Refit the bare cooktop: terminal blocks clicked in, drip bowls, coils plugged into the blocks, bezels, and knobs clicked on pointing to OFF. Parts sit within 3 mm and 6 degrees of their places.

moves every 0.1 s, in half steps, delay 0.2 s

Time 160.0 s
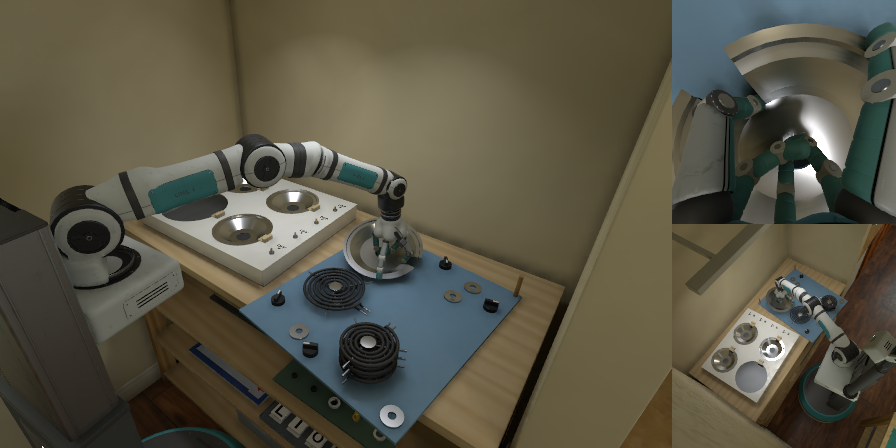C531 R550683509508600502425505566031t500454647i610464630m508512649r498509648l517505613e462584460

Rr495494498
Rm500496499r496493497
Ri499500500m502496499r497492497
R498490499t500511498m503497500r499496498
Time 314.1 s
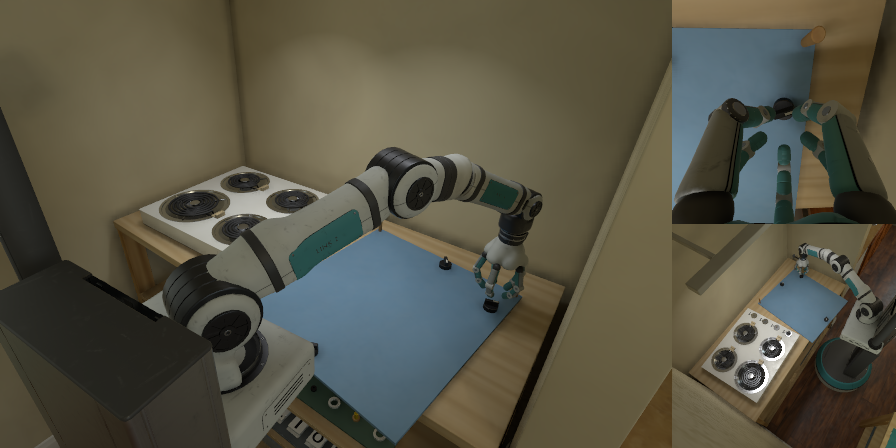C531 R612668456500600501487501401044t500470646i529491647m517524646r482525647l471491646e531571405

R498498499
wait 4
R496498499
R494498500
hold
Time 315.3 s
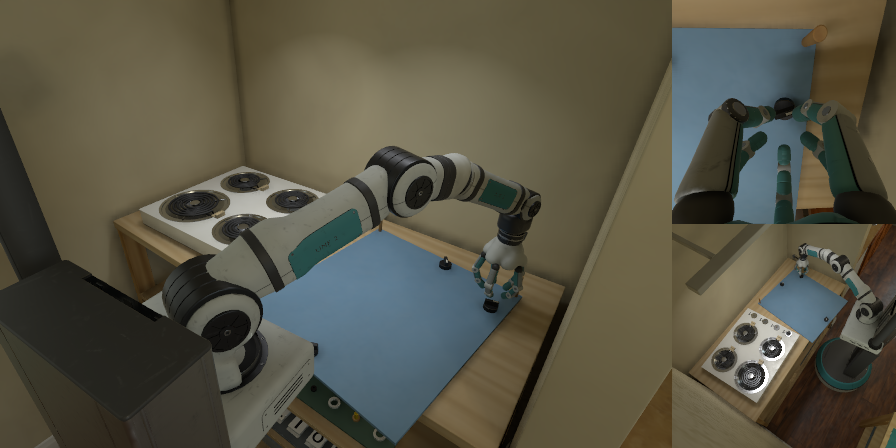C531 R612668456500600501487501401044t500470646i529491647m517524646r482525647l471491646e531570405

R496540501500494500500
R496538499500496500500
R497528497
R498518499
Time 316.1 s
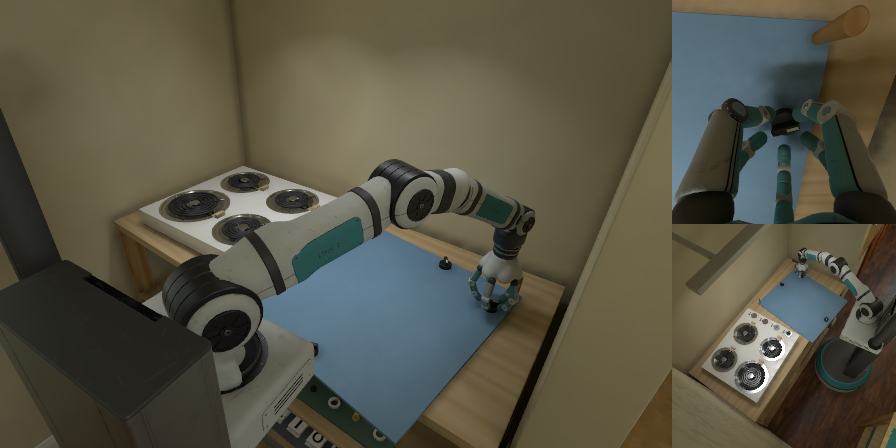C531 R611679457500600499491499400044t500470646i529491647m517524646r482525647l471491646e532577406

R499500498t500504500i495502500m498496500r503496500l504501500
Rr503496500
R498500499t500504500i495502500m497496500r503496500l504501500
R498500499t500504500i495501500m497496500r503496500l504502500
Rt500504500i495501500m497496500r503496500l504502500
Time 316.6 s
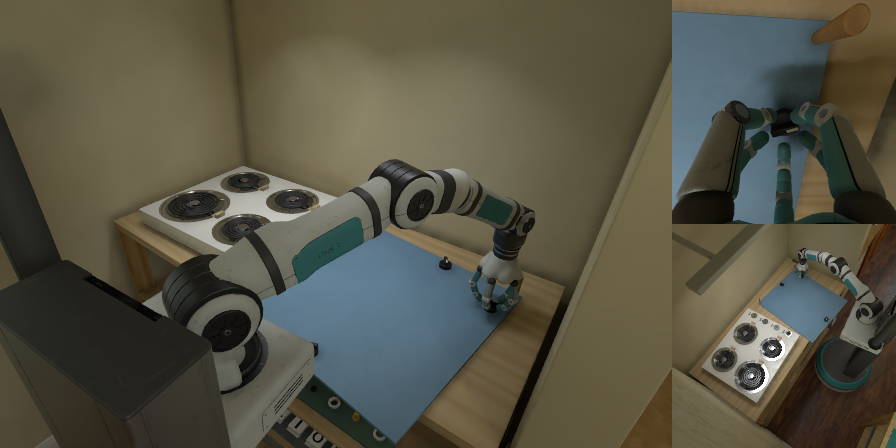C531 R611680456500600500491500400037t500473646i525492647m516521647r485521647l474491646e532577406

R499500498t500504500i495502500m497496500r503496500l504502500
Rt500504500i495502500m497496500r503495500l505501500
R498500499t500504500i495502500m497496500r503495500l505501500
R498502499t500504501i499500500m500499500r503495500l500499500
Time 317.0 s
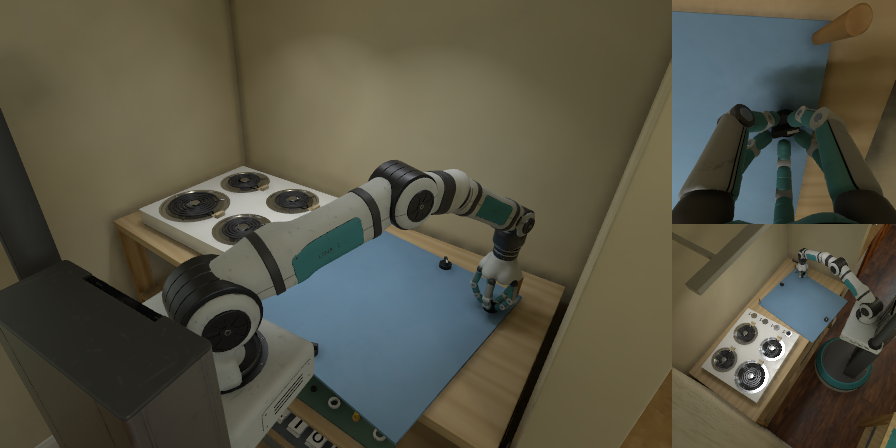C531 R611680456500600500491500400027t500478646i520494647m512517647r488517647l478493647e532577406

Rt500505500i500500499m501500499r504495499
Rt500505500m501500499r504495499
Rt500506500r504495500
R496502499t500501500r503496500
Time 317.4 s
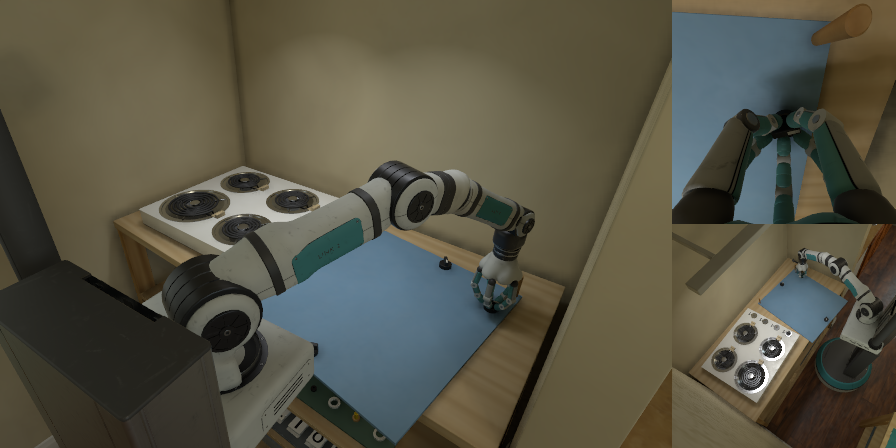C531 R612680457500600500490500400018t500484647i518494647m512517647r492511647l478493647e532577406

Rt500504497i494502497m497495497r503496496l506502497
Rt500506496i491503496m495492496r504494494l509503496
Rt500507497i489504495m494491496r505493495l510504496
Rt500506497i490504495r505492495l510503496
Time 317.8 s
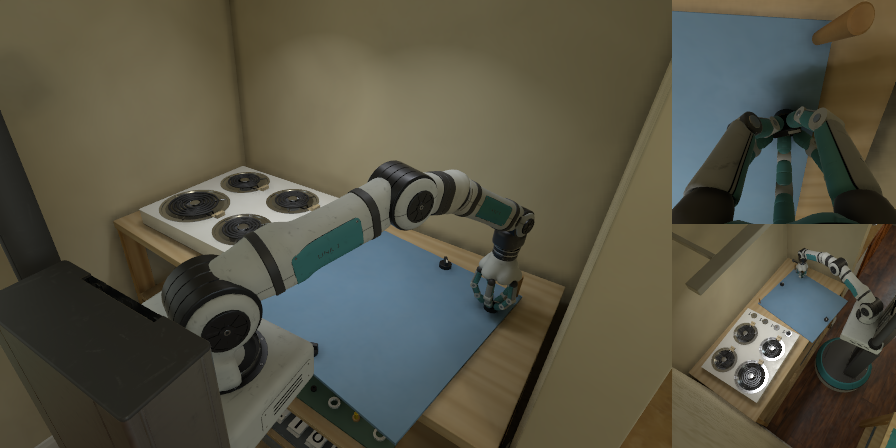C531 R611680457500600500490500400013t500486646i518493646m511516646r494509646l480493646e532577406

Rt500506497i490505495m496492496r506490494l511503495
R499500498t500507496i490506495m496491495r506489493l512503494
Rt500508496i489507494m495490494r506488492l513503493
R499498498t500508495i488507493m495489494r507487491l514504493
R497484497t500509495i488508492m494488493r507486490l515504492
R494468500500498500500t500510494i487508491m494487492r508485489l516504491
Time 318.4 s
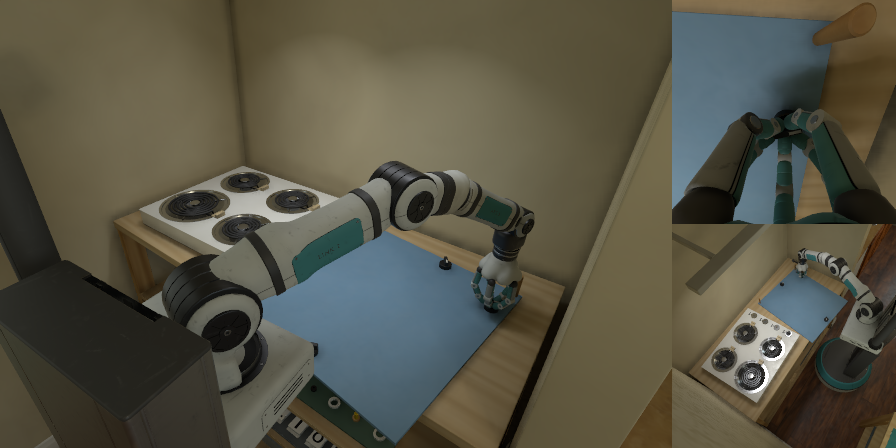C531 R611680457500600500491500400010t500488646i515493646m508514645r495509646l482494646e532577406

R477452514500492500500t500509495i488508493m495489494r507486491l514504492
R454448530500486500500r506486491
R430452548500478500500i489508493
R412464560500472500500
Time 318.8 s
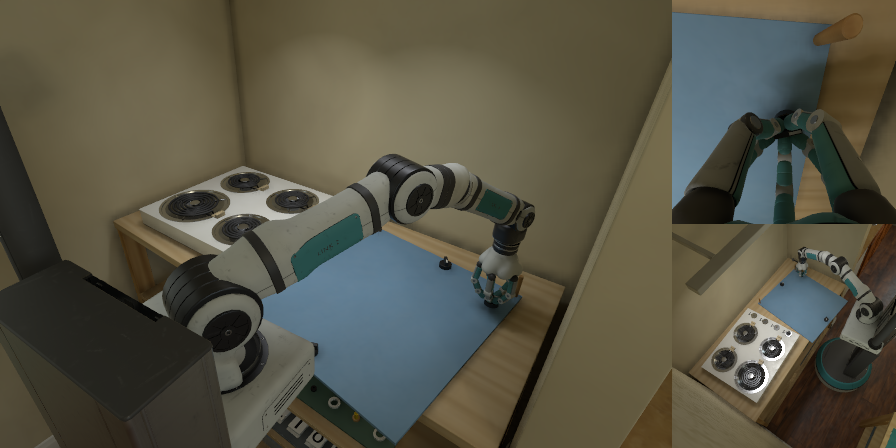C531 R610675458500600500493500400009t500488645i514493645m508514645r495509645l482494646e531573406

R402474565500470500500
R400480567500470500500
R400482567499470502500
R401482567499468502500t499508495i489509492m496488493r505486491l515504492
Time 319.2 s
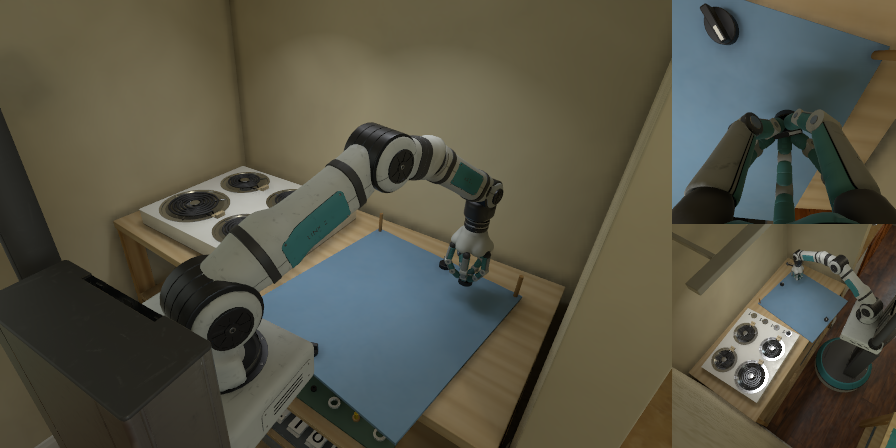C531 R592667470500600500513500401009t500488646i514493646m508514645r495509646l482494646e521561411

R401482567500468500500
R402482565502468501500
R402482565501468502500
R402482565499470502500
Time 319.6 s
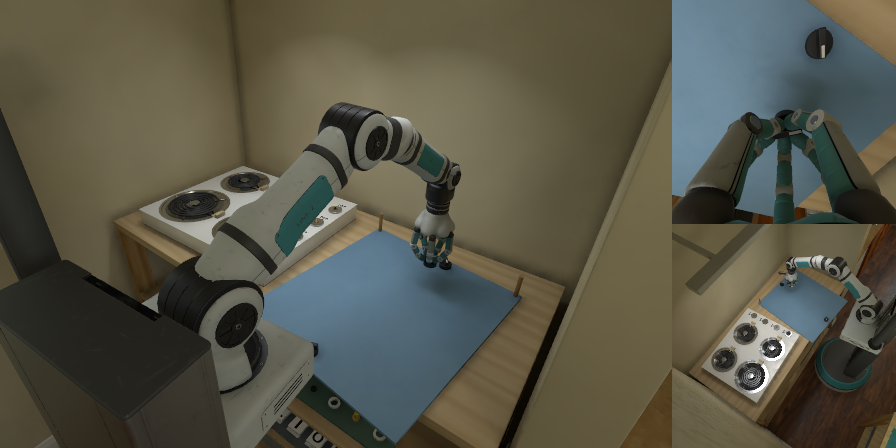C531 R570664486501600499536499407009t500488645i515494645m508514645r495508646l482494646e510554417

R402482565500470500500
R402482565502468501500t499508496i489510493r504485492
R402482565501468502500
R404484566499470502500
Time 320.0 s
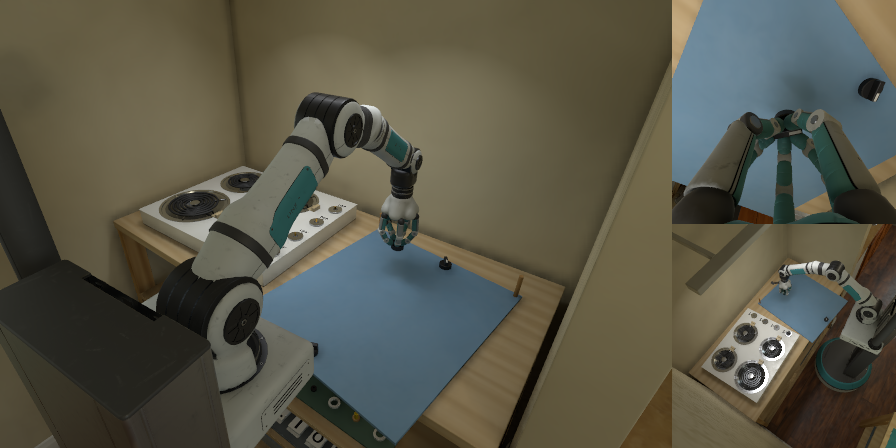C531 R549660501501600499557499418009t500488645i515494645m508514645r495508645l482494646e500552423

R404484566500470500500t499509495i489511492m497488494
R404482566502468501500
R404480566502468501500
R403482563499470502500t499509495r503485491l515505491
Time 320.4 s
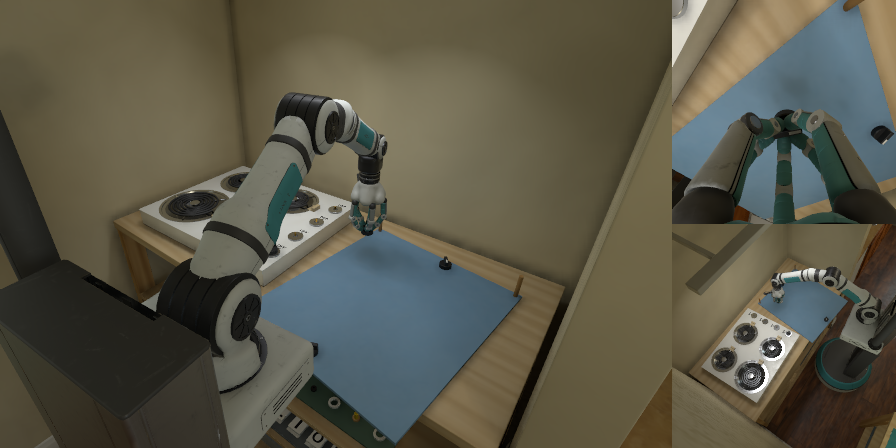C531 R527657516500600499575499434009t500488646i515494646m508513645r495508646l482494646e490554430

R405482564499470502500t499509495
R407484563502470501500t499509495
R420486554502474501500t499508495
R434486541502478501500t499508495
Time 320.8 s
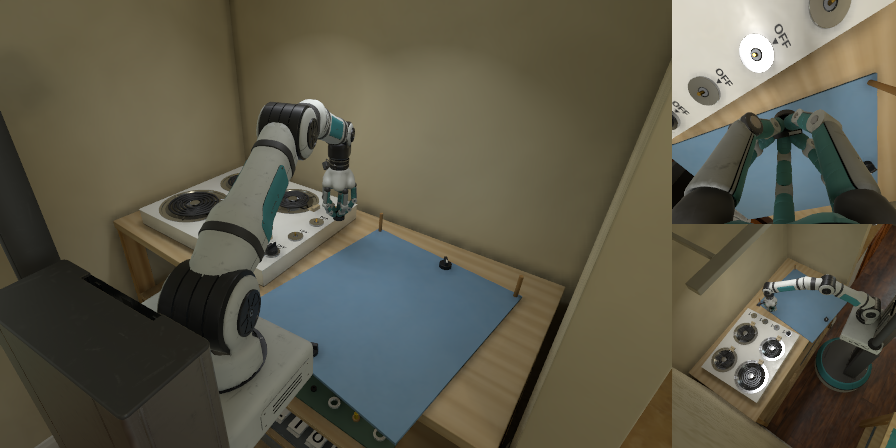C531 R506653531500600499588499453009t500488646i515494646m508514645r495508646l482494646e481561437

R454490528501484502500t498509495i488512492m497487493r503484491l516505491
R472492517499492502500t498509495
R488496507500496500500t498509495
Rt498509495
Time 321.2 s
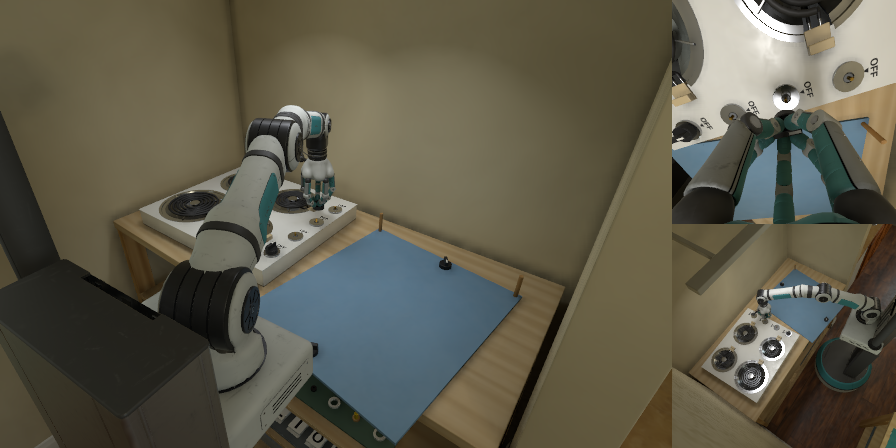C531 R491651541500600500595500469009t500488646i515494646m508514645r494508646l482494646e474570442

Rt498509495i488512491l516506490
Rt498509495m497486493
Rt498509495
Rt498509495
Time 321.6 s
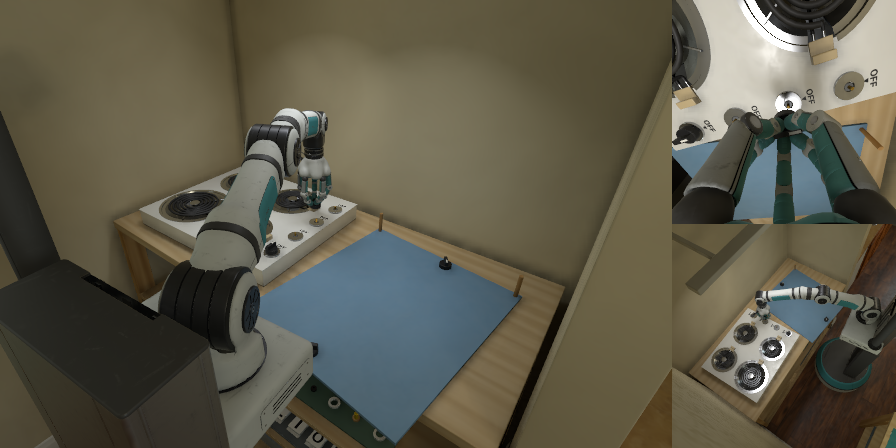C531 R489651543500600499596500471009t500488646i515494646m508514645r494508646l482494646e473572443

R504498495t498508495i490512492m498487493r502485491
Rt498508495
R504496495t498508495
Rt498508495
Rt498508496m499487494
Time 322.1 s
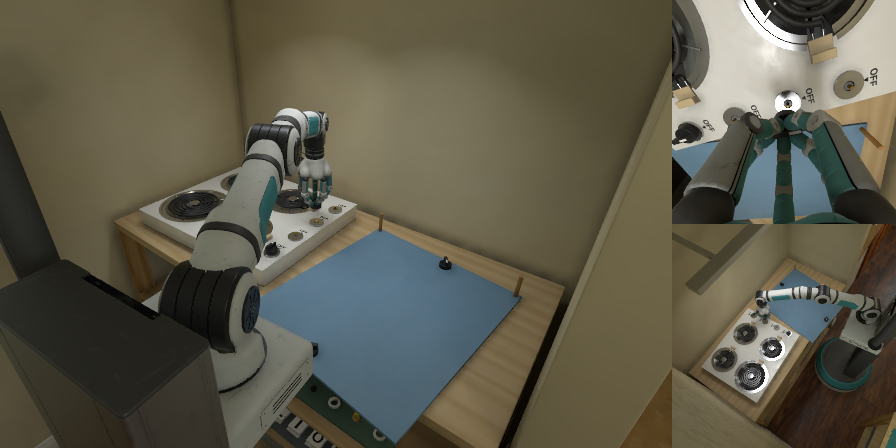C531 R489651543500600499596500471009t500488645i515494646m508514645r494508646l482494645e473572443

Rt498508496
Rt498508496
Rt498508495
Rt498508495
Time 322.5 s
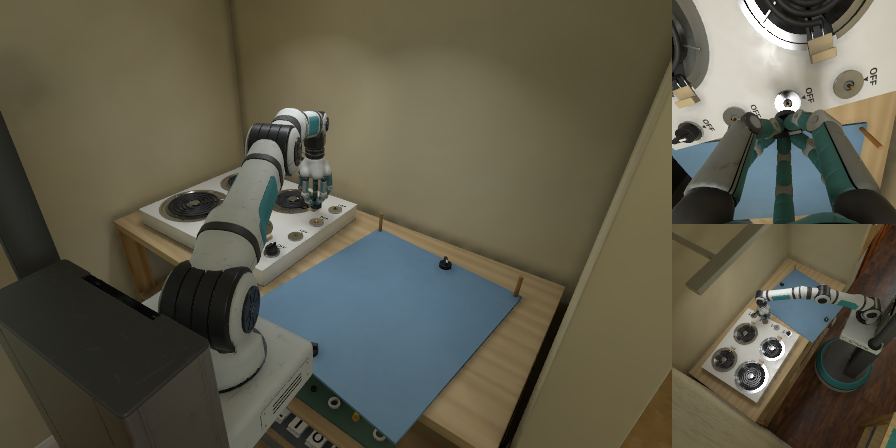C531 R490651543500600499596500471009t500488646i515494646m508514645r494508646l482494645e474572443

Rt498508495
Rt498508496r502485492
R501504498t498508496
R501516498502498501500t498508496i490513492m499486493
R501530498502494501500t498508495
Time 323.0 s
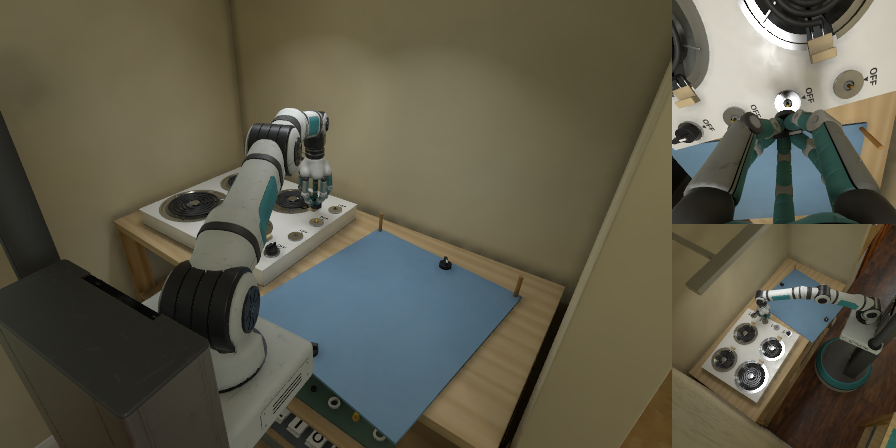C531 R490651543500600499596500471009t500488646i515494646m508514645r494508646l482494645e474572443

R501538498502492501500t498508495
R501540498502494501500t498508495
R502532499502496499500t498508496
R503524497t498508496
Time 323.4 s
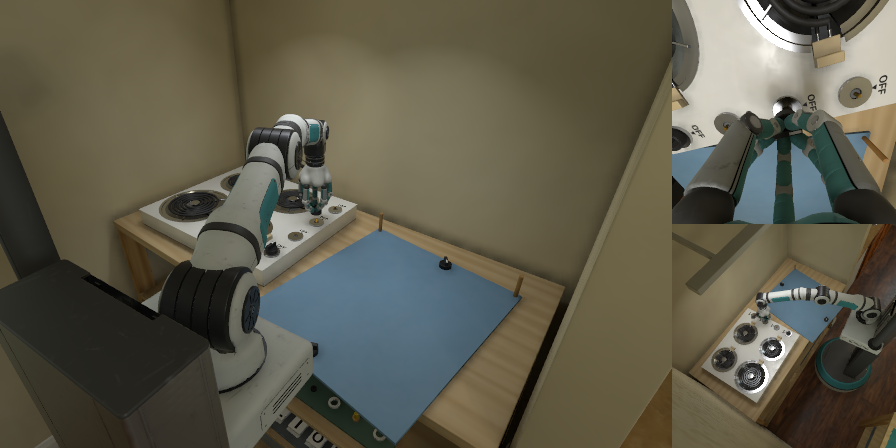C531 R490658543500600500597500475009t500488645i515494646m508514645r494508646l482494645e474574444

R499516496500498500500t498508496
R499508496t498508495
R501502498t498509495i488513491m498485492r502484491l517506489
Rt498509495
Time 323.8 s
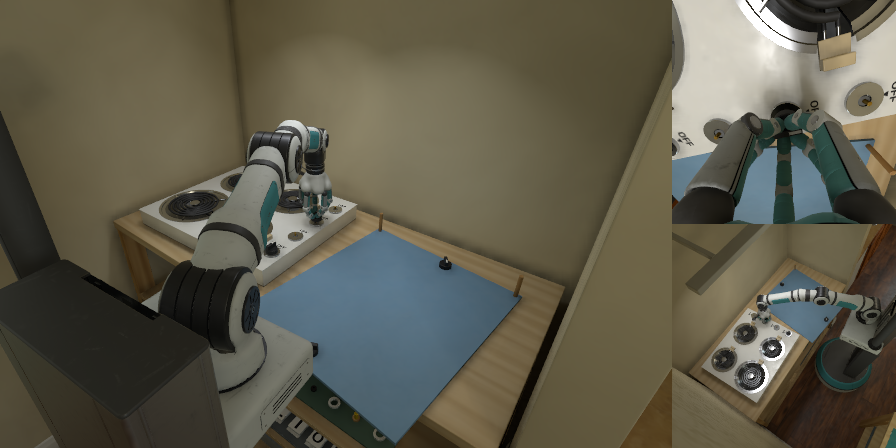C531 R490664543500600501597500476009t500488646i515494646m508514645r494508646l482494645e474576444

Rt498508496i490513492m499486493r502485492l516505490
Rt498508496
R501500496t498508495
R501510496t498508495l516506490
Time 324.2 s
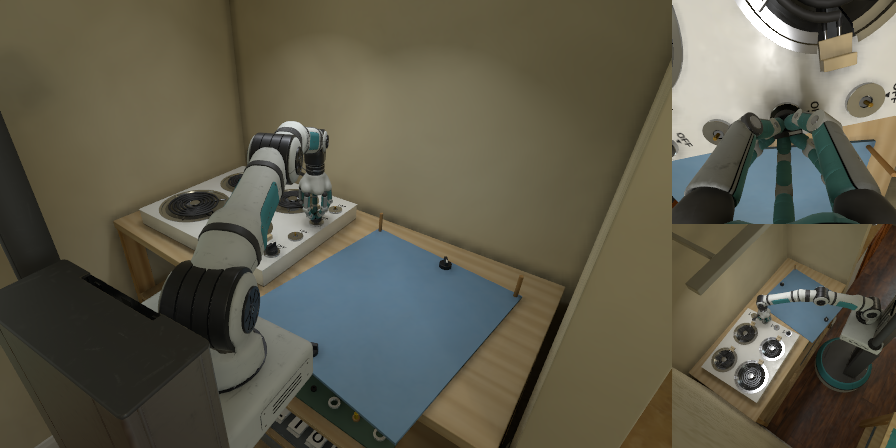C531 R490664543500600501597500476009t500488646i515494646m508514645r494508646l482494645e474577445

R501518496t498508495
R501522498t498508496
R501528498t498509495i487514491m498484492r502484492l518506489
R501534498t500512493i482507489m491485490r511485488l518506490
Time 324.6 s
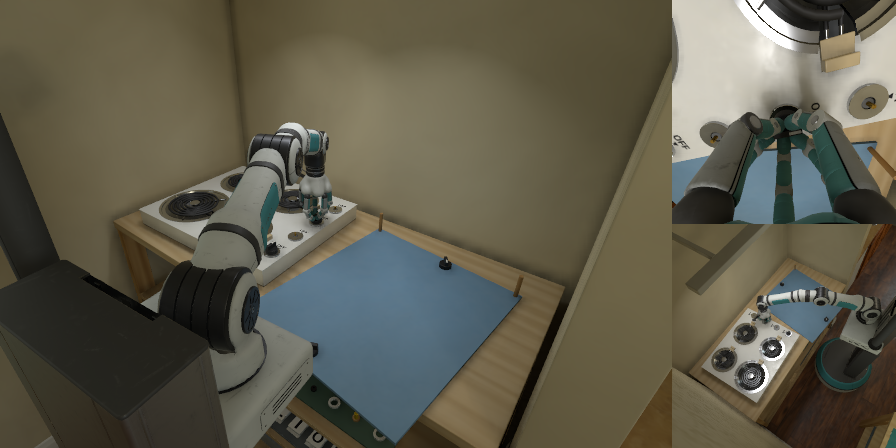C531 R490665543500600501597500476009t500488645i515494645m508514645r494508645l482494645e474578445

R501536498t500514492i480507487m490484488r512483486l520507488
hold
R501530498t500513492i482508488
R501520498
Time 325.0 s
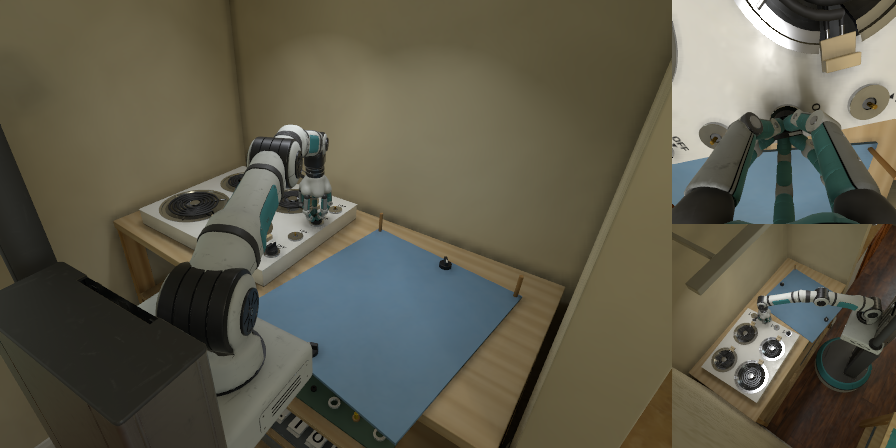C531 R490666543500600502597500476008t500489645i513494645m506514644r495508645l482494645e474579445

R501510498
R501502498
R501498498
hold
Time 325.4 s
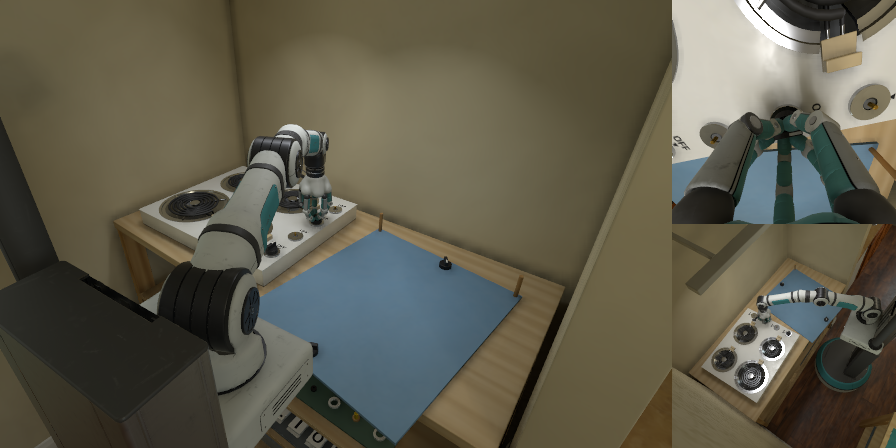C531 R490666543500600501597500476008t500489645i512494645m506514644r495508645l482495645e474579445

hold
R501496498t500508496i489505494m495490494r507489493l512504494
Rt500501499i498501499m499498499r501498499l502501499
R501494498t500499500i501500500m500501500r500501500l499500500
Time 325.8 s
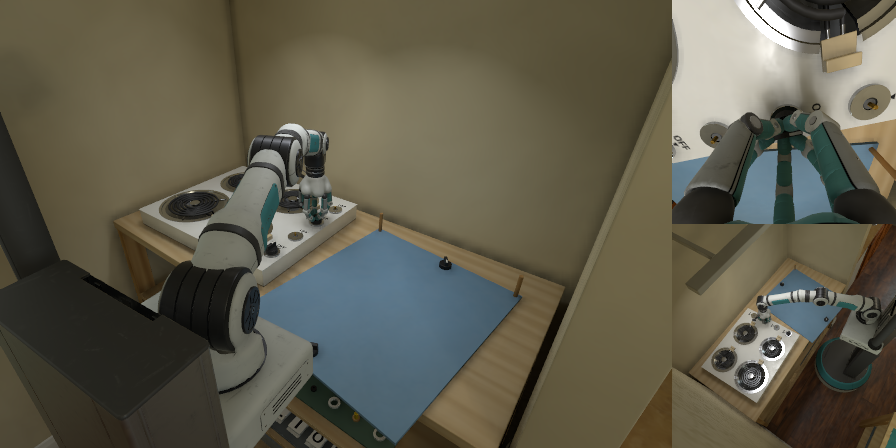C531 R490666543500600500597500476008t500489645i512494645m506514644r495509645l482495645e474578445

Rm501500500
R501494496t500500499i501500499m501500499r500500499l500500499
R501494496t500499499m501500499r500500499l500500499
R501494496t500496499i504499499m503502499r498503499l497499499
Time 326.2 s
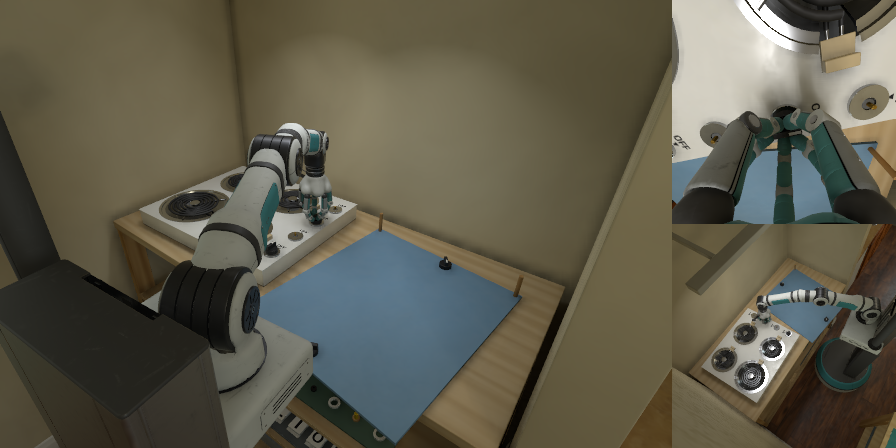C531 R490665543500600501597500476012t500487645i514493645m507516645r493510646l480494646e474578445

Rt500488501i510499501m508506501r492510500l492497500
Rt500486502i513498502m512511502r490513501l488496501
Rt500488502i511498502m509509502
Ri506499501m505505501l495498501
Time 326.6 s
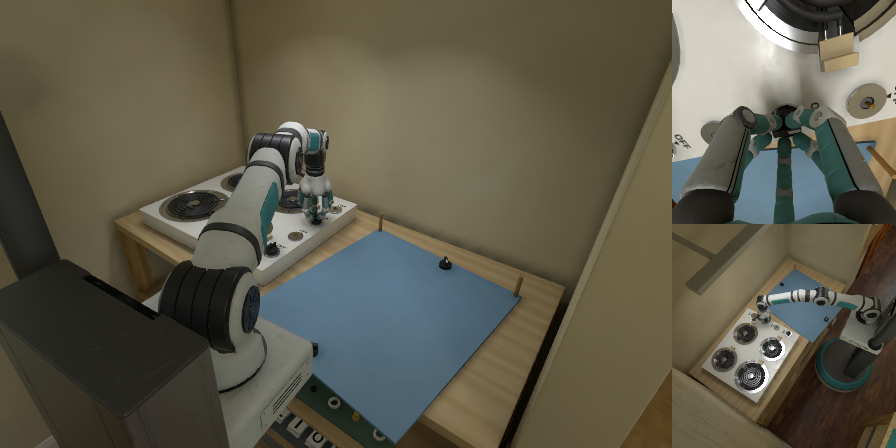C531 R490665543500600501597500476025t500479645i520492645m512519645r489515645l475492645e474577445

R501496496m501500500l499499500
R501480496l502500500
R506464493m499498500
R530460484500502500500l503501500
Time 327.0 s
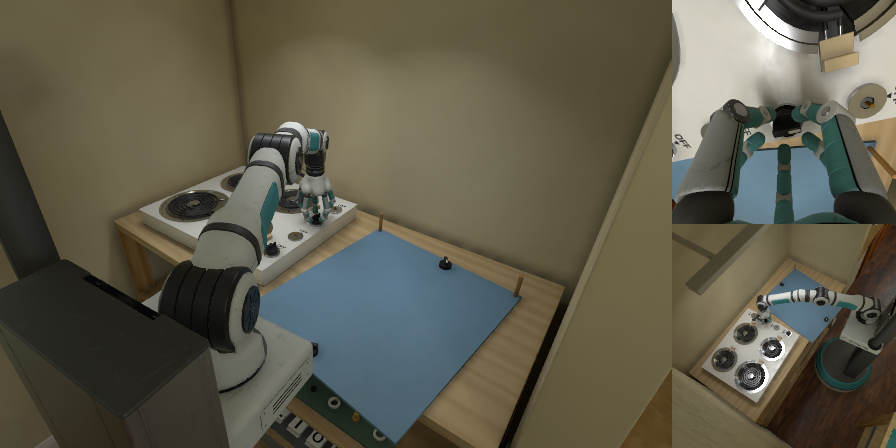C531 R490664543500600501597500476044t500470647i528490647m518526646r483524646l468490646e474577445

R558466471502504501500
R589480457502504499500
R611496449502506499500
R620508445501506498500
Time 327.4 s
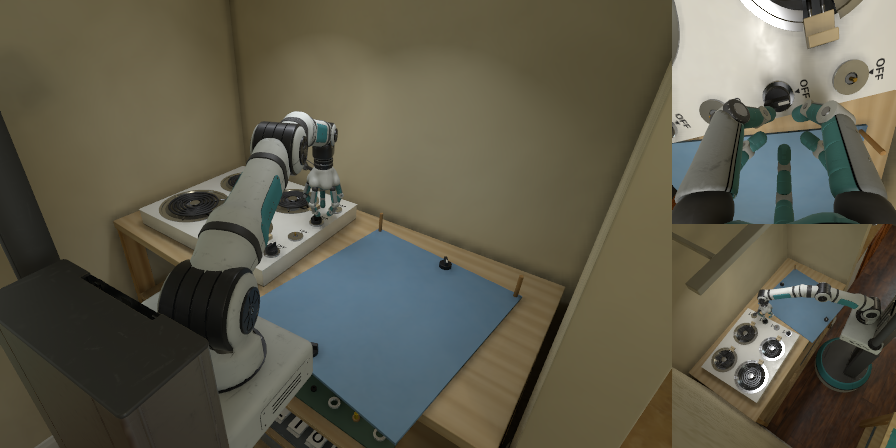C531 R499657539500600502597500475043t500470647i528491647m517524646r483524646l471490646e477570442

R622514446501506498500
R620514445502504499500
R620516445502504499500
R620514445502506499500
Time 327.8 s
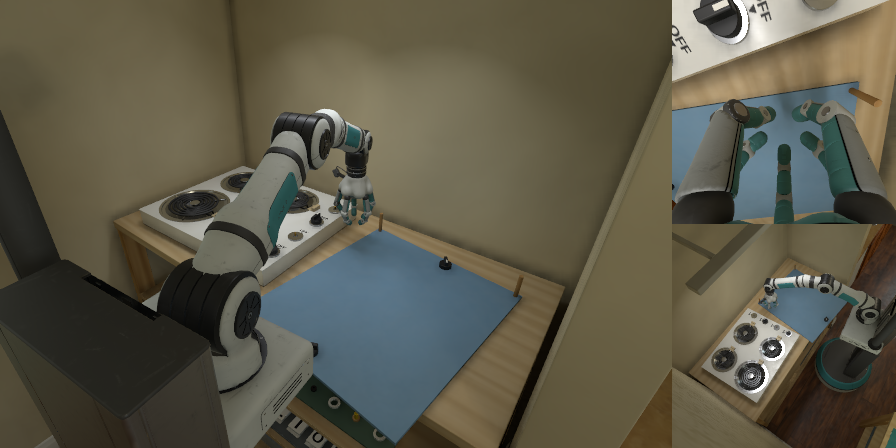C531 R525659528501600503596499470043t500470647i528491647m517524646r483524646l471491646e488564436

R620514445501506498500
R620514445501506498500
R620516445502506499500
R620516445503506497500
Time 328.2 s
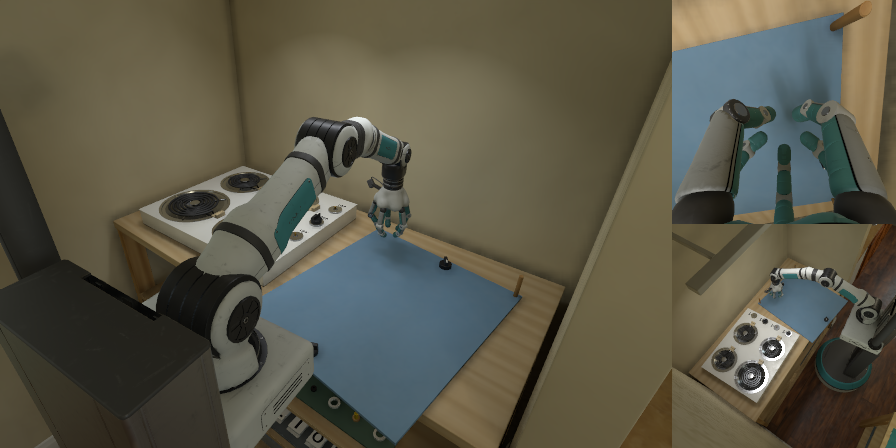C531 R551663517502600504594499467043t500470647i528491647m517524646r483524646l471491646e500565431

R615514448503506497500
R599512454
R579510463501504498500
R553506474
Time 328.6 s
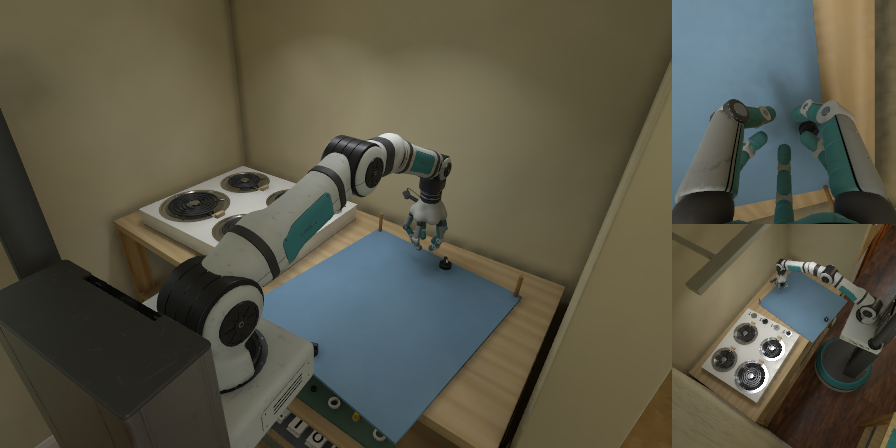C531 R577667505503600505593499463043t500470647i528491647m517524646r483524646l471491646e512573426

R532502482501502498500
R515500492
hold
R499498498
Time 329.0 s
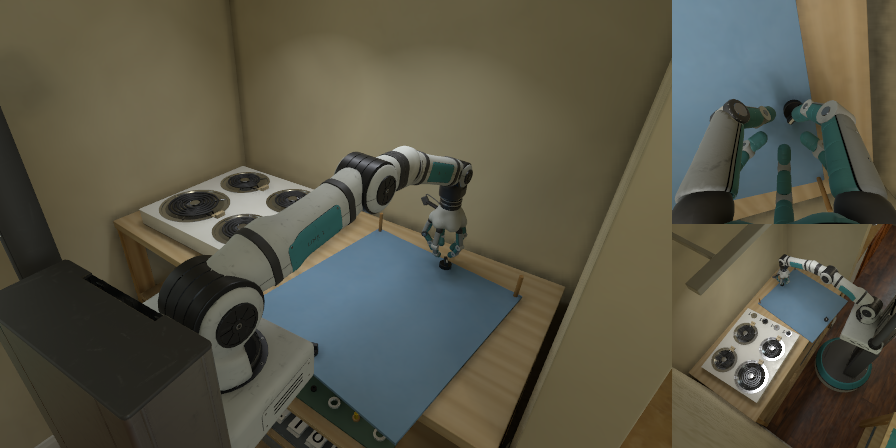C531 R588668501504600506592498461043t500470647i528491647m517524646r483524646l471491646e518580424

hold
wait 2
R496498499
hold
hold
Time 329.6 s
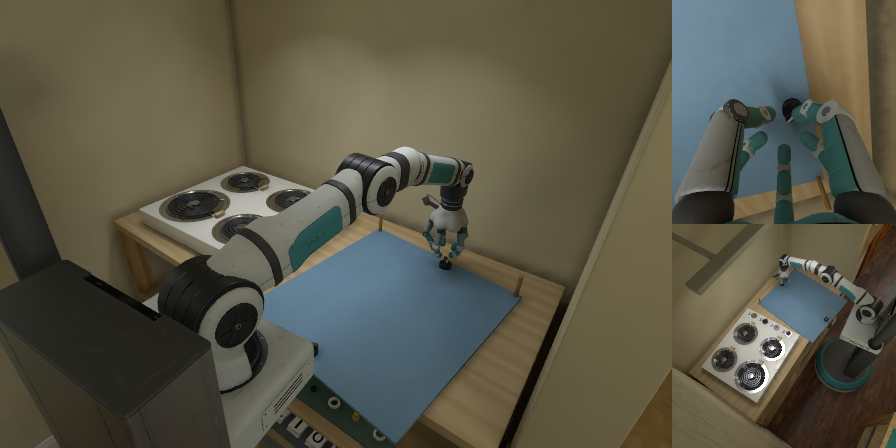C531 R588668501504600506592498461043t500470647i528491647m517524646r483524646l471491646e518580424

hold
B502499500
B508496500
R499500498 B513493500
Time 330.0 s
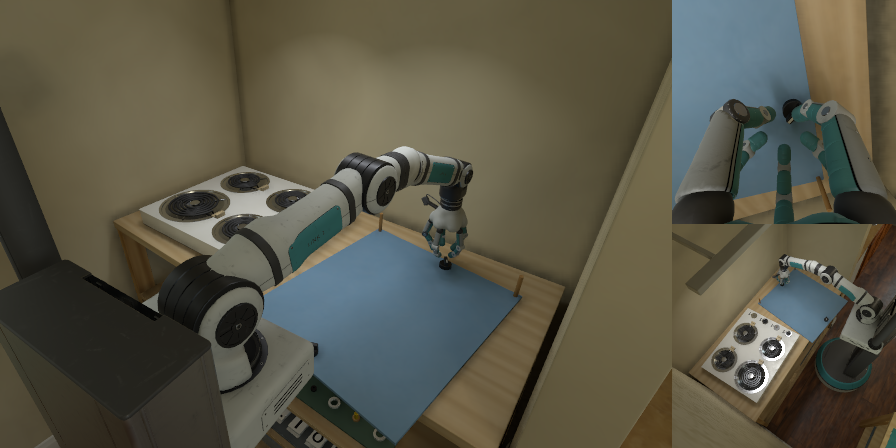C531 R588668501504600506592498461043t500470647i528491647m517524646r483524646l471491646e518580424

B511493500
hold
hold
hold
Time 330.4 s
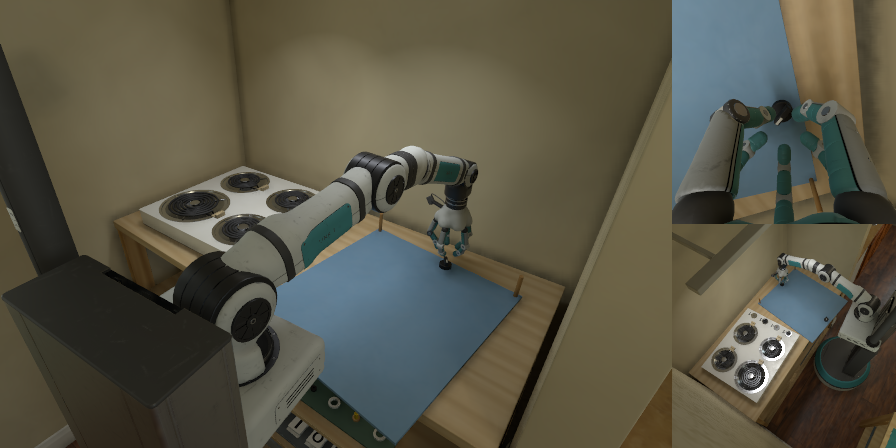C531 R593669503504600505592498461043t500470647i528491647m517524646r483524646l471491646e522581426

hold
hold
hold
hold
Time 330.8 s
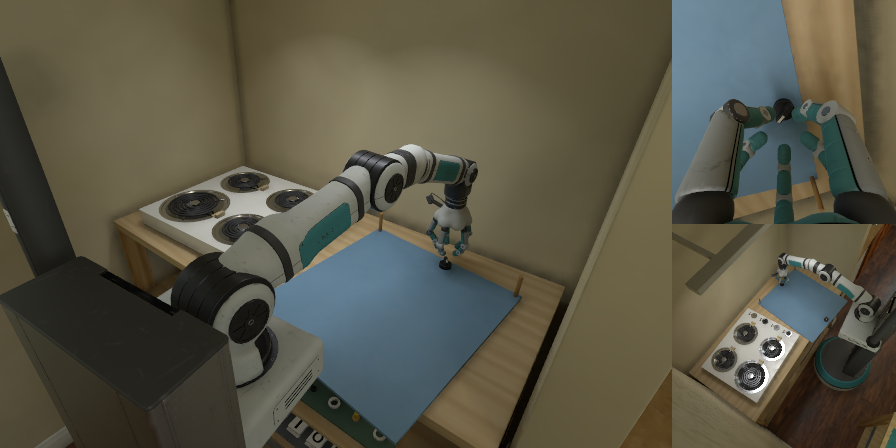C531 R592668503504600506592498461043t500470647i528491647m517524646r483524646l471491646e522580426

hold
hold
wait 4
R501514498500502500500
R502530499500504500500
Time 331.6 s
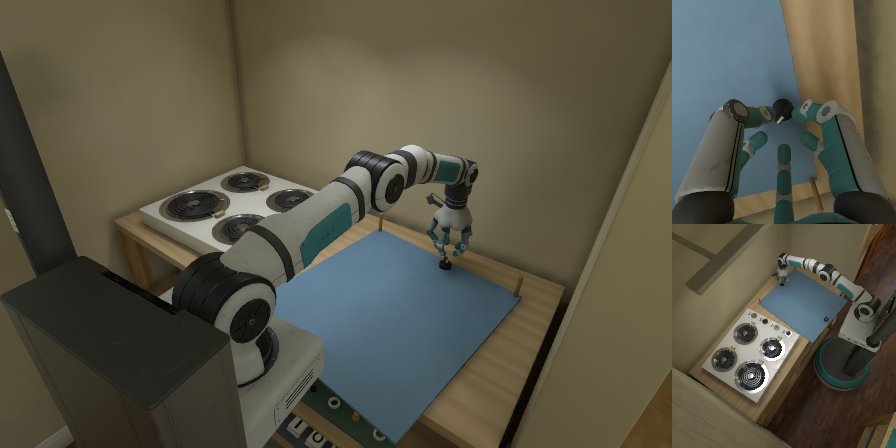C531 R592668503504600506592498461043t500470647i528491647m517524646r483524646l471491646e522580426

R502540499
R501538498500502500500
R499528498
R499516498
